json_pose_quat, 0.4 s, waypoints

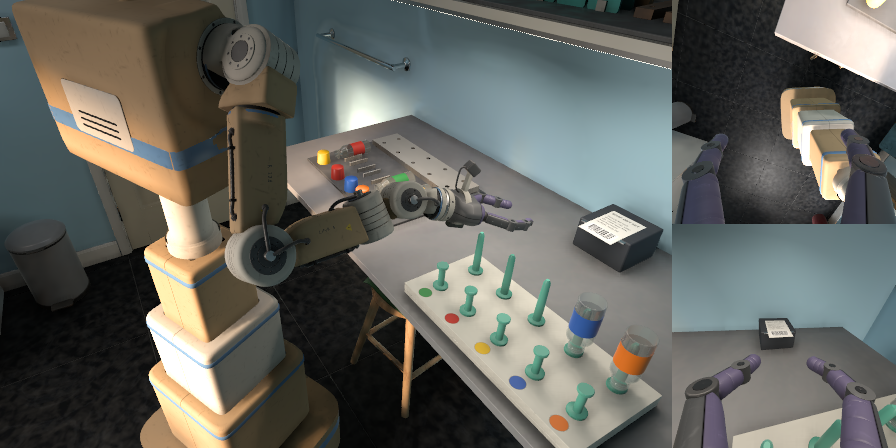R 297 -629 168, 73 -63 -28, -64 -77 6, 53, tips 0 -35 146, 0 34 146. L 272 215 200, 0 0 -100, 0 -100 0, 126, tips 0 75 146, 0 -74 147. Base. Camera -488 -823 671, 64 51 -57, 60 -80 -4
{"right": {"position": [0.297, -0.629, 0.168], "rotation": [0.227, 0.760, -0.253, 0.554], "gripper": 0.053, "thumb": [0.000, -0.035, 0.146], "index": [0.000, 0.034, 0.146]}, "left": {"position": [0.272, 0.215, 0.200], "rotation": [0.000, -1.000, 0.000, 0.001], "gripper": 0.126, "thumb": [0.000, 0.075, 0.146], "index": [0.000, -0.074, 0.147]}, "base": [0.000, 0.000, 0.000]}

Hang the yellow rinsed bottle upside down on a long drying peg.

{"right": {"position": [0.358, -0.551, 0.157], "rotation": [0.174, 0.846, -0.250, 0.437], "gripper": 0.054, "thumb": [0.000, -0.036, 0.146], "index": [0.000, 0.035, 0.146]}, "left": {"position": [0.272, 0.214, 0.200], "rotation": [-0.001, -1.000, 0.000, 0.001]}, "base": [0.000, 0.001, 0.000]}
